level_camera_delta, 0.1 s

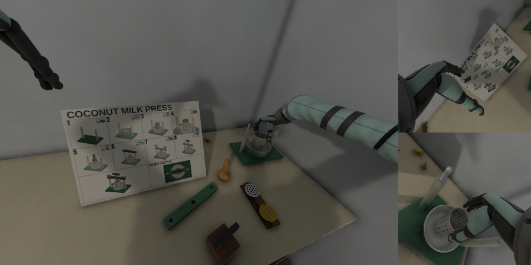R 310 337 502, 0 100 0, -30 0 95, 68, tips 12 -1 105, 18 80 106, 3 80 105. L -201 62 151, 0 100 0, 20 0 -98, 81, tips 13 10 103, 18 -89 104, 3 -90 105. Base. Camera 453, 3 57 82, 100 -6 0

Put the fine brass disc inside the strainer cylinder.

R495462477500489500507t500496500i499502500m500504500 L500500500 B500500500
